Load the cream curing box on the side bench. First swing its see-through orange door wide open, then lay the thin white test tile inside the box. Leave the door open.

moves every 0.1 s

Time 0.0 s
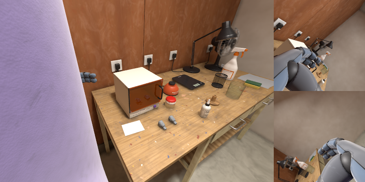C532 R575540246500499600599511500083t517489604i526592607m507592607e514551139 L456548334596498472472496404083t517511604i526408607m507408607e407480336

R500499498 L500498498
L500499498
L501500498
L502501497501502501500
L504501495502503502500
L506503493502504503500
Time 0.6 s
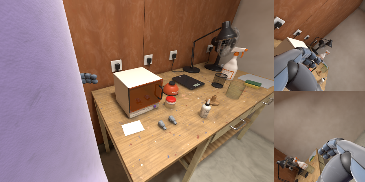C532 R575540246500499600599511500083t517489604i526592607m507592607e514551139 L456548333596499471471496405083t517511604i526408607m507408607e407480336

L509504491502505504500
L510506489503506504500
L511507487504507505500
L512508486504508506500
L513508485505509506500
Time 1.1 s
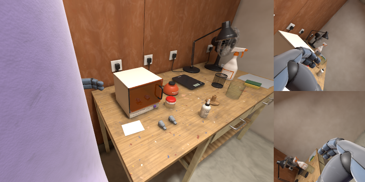C532 R575540246500499600599511500083t517489604i526592607m507592607e514551139 L463553327591509459459499409083t517511604i526408607m507408607e407481336

L514510483507511506500
L514511481508512507500
L514511480509513507500
L514512479510514507500
L514513479511515508500
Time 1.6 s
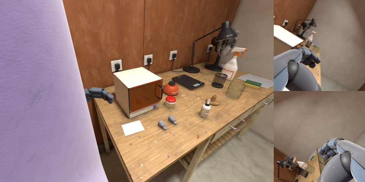C532 R575540246500499600599511500083t517489604i526592607m507592607e514551139 L470560317577527443439506421083t517511604i526408607m507408607e407483336

L513513480513516508500
L512513480515517507500
L510514481516517507500e502502501
L509514483517517507500e503502501
L508515485518518506500e503502501
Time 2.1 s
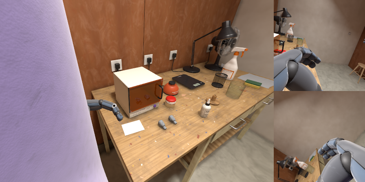C532 R575539246500499600599511500083t517489604i526592607m507592607e515551139 L476569307552553433417515447083t517511604i526408607m507408607e408484336

L507515488519518506500e504503501
L506515492521518506500e508501504
L506514496522519505500e510501505
L506516499526521506500e510501505
L507517504530524506500e510500505
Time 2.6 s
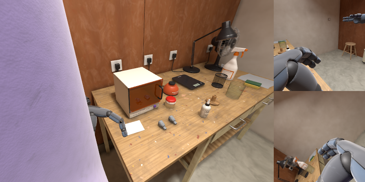C532 R575540246500499600599511500083t517489604i526592607m507592607e514551139 L478577303528577443404519479083t517511604i526408607m507408607e411486337

L507516509531524506500e509501504
L507512513529520505500e508499504
L505509515525516504500
L506506517523514504500
R499499499 L506504520523513504500
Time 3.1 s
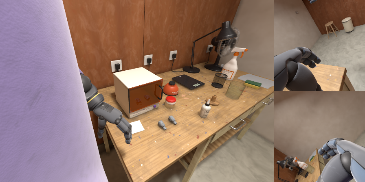C532 R579545249499499600599511501083t517489604i526592607m507592607e518556141 L484590314506598483403510523083t517511604i526408607m507408607e417490340

L507501522522513503500
L507499523521512503500
L507497523521510503500
L506495522520509503500
L506493521518508502500
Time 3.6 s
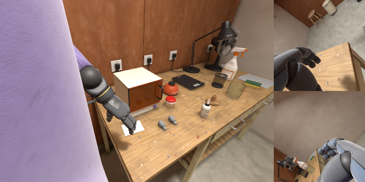C532 R575540246500499600599511500083t517489604i526592607m507592607e514551139 L485585326501598522411491544083t517511604i526408607m507408607e417484340

L506493520516507502500
L505493519514506502500e505496503
L506492516513505502500
L505492514511504501500
L503494510508503501500
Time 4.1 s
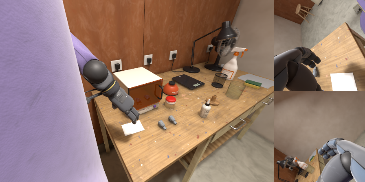C532 R575540246500499600599511500083t517489604i526592607m507592607e514551139 L488582337502589546416477550083t517511604i526408607m507408607e419483341

L502494508507502501500
L501495504505501501500
L501497501502501500500
L500498500
hold
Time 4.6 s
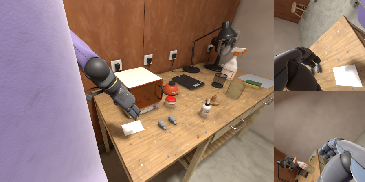C532 R575540246500499600599511500083t517489604i526592607m507592607e514551139 L489580340503586552418473550083t517511604i526408607m507408607e419483341

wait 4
L499498498
L499497497
hold
hold
hold
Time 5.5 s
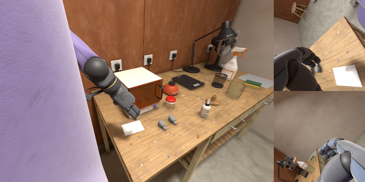C532 R575540246500499600599511500083t517489604i526592607m507592607e514551139 L489580339503586552418473550083t517511604i526408607m507408607e418482341

L500502501t500491501i500509500m500509500
L500506503501500501500t500489501i500512500m500512500
L501512506t500487501i500512500m500512500
L501517510501500501500t500489500i500512500m500512500
L502521512501499501500t500490501i500506500m500503500
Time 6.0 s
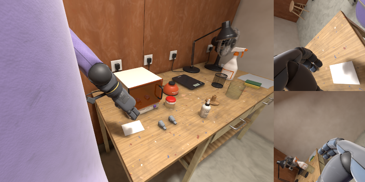C532 R575540246500499600599511500083t517489604i526592607m507592607e514551139 L489587343502585553418471549056t517495606i526424607m507424607e422484342

L502524514501499501500t500496500i500503500m500503500
L502525514501499501500t500489499i500508499m500504499
L502525514501499501500t501479497i500516497m500509499
L502525513501500501500t500496500i500505500m500503500
L501524511501500501500t500509501i500496501m500496501
